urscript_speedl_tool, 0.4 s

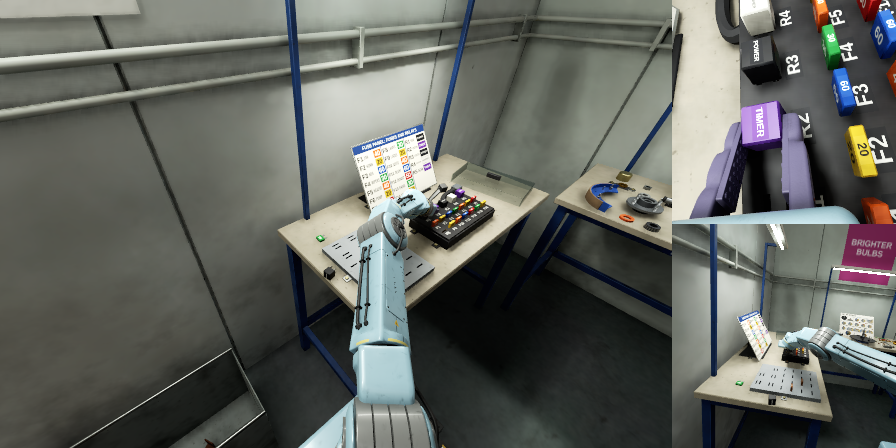R 380 651 910, 67 51 54, 62 2 -78, 26. Base. Head -38 38. Camera 712, 0 62 78, 100 0 0

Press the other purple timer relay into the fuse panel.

speedl(in_tool([0.009, 0.000, -0.006, 0.00, 0.02, 0.00]), a=5)
rq_move(125)
set_base([0.000, 0.000, 0.000])
set_head([0.00, 0.00])
